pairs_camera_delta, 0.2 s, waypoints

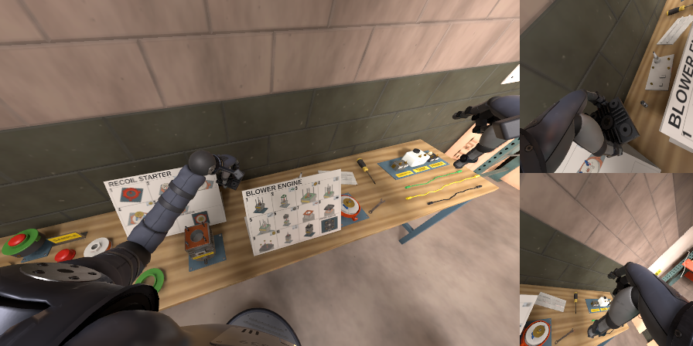R 422 -76 365, 14 25 96, 23 -95 22, 70, tips 15 -13 123, 15 101 125, 6 43 74, -10 40 66, -22 39 59. L -118 13 702, -3 59 81, -35 75 -56, 82, tips 15 1 125, 24 -96 125, 6 -96 125, -10 -43 56, -22 -42 51. Base. Camera 1626, 0 -69 -73

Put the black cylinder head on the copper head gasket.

R: position x=-1 y=+0 z=-2 rotation rx=-0.6 ry=-0.1 rz=+0.5 index index_x=+0 index_y=+4 index_z=-2 middle middle_x=+0 middle_y=+0 middle_z=+0 ring ring_x=+0 ring_y=+0 ring_z=-1 little little_x=+0 little_y=+0 little_z=+0 | L: position x=-38 y=+37 z=-45 rotation rx=-1.4 ry=+9.6 rz=+8.7 grip=-15 thumb thumb_x=+2 thumb_y=-38 thumb_z=-2 index index_x=-1 index_y=+21 index_z=+1 middle middle_x=-1 middle_y=+19 middle_z=-1 ring ring_x=+0 ring_y=+0 ring_z=+0 little little_x=+1 little_y=+1 little_z=+1
